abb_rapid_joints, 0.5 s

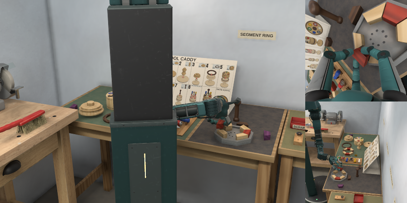R joints 97 -3 103 74 -72 104, 222 -372 74, 54 -29 -79, -70 36 -62, 25, tips 0 -16 151, 20 11 152, -21 12 152. Torso joints 710. Base. Camera -1321 22 760, 94 -4 -35, -6 -100 -2
MoveAbsJ [96.8,-3.1,102.7,74.1,-71.7,104.1], vmax, fine, tool0;
g_MoveTo 25.5;
Set_thumb [0.0,-16.4,150.7];
Set_index [19.8,11.5,152.2];
Set_middle [-20.6,11.9,152.2];
Set_torso [710.2];
Set_base [0.0,0.0,0.0];

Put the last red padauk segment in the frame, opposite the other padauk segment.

MoveAbsJ [97.2,-2.5,98.9,75.2,-71.2,100.8], vmax, fine, tool0;
g_MoveTo 10.5;
Set_thumb [0.0,-16.2,150.5];
Set_index [13.8,8.0,150.0];
Set_middle [-15.0,8.2,149.9];
Set_base [0.1,0.0,0.0];
